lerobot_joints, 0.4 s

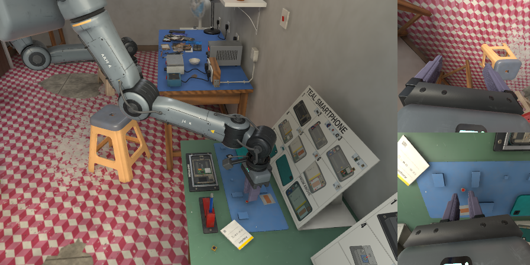R joints 9 17 69 65 12 -85 -42, 213 -706 44, 1 2 -100, 65 76 2, 23. L joints 12 -6 -25 79 -4 -92 30, 462 38 81, 0 0 -100, 0 100 0, 94. Torso joints 608. Base. Camera -414 -901 721, 69 44 -58, 55 -83 3
{"right_j1.pos": 8.8, "right_j2.pos": 16.8, "right_j3.pos": 68.6, "right_j4.pos": 65.4, "right_j5.pos": 12.5, "right_j6.pos": -84.6, "right_j7.pos": -41.5, "right_grip.pos": 25, "left_j1.pos": 12.1, "left_j2.pos": -5.8, "left_j3.pos": -24.8, "left_j4.pos": 78.6, "left_j5.pos": -4.5, "left_j6.pos": -91.9, "left_j7.pos": 29.9, "left_grip.pos": 100, "t1.pos": 608.3, "forward.pos": 0.0, "left.pos": 0.0, "turn_left.pos": 0.0}

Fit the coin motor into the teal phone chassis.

{"right_j1.pos": 9.3, "right_j2.pos": 17.0, "right_j3.pos": 67.2, "right_j4.pos": 63.9, "right_j5.pos": 17.6, "right_j6.pos": -82.6, "right_j7.pos": -35.1, "right_grip.pos": 25, "left_j1.pos": 12.1, "left_j2.pos": -5.8, "left_j3.pos": -24.8, "left_j4.pos": 78.5, "left_j5.pos": -4.5, "left_j6.pos": -91.9, "left_j7.pos": 29.9, "left_grip.pos": 100, "t1.pos": 608.3, "forward.pos": 0.0, "left.pos": 0.0, "turn_left.pos": 0.0}
